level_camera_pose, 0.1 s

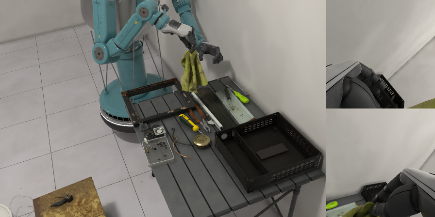R 50 612 1129, 35 93 5, 75 -25 -61, 0, tips 17 40 126, 22 53 126, 4 48 126. L 123 735 1247, -30 0 -95, -95 0 30, 41, tips 15 -19 124, 21 -75 126, 4 -75 125. Camera 906, -6 62 78, 100 10 0
R513653532535593505575475439000t500500500i500500500m500500500 L531684562470500405405500530041t500500500i500500500m500500500

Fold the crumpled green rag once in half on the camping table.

R514651535535594503565478427000t503539478i497473486m502487492 L531684562470500405405500530042
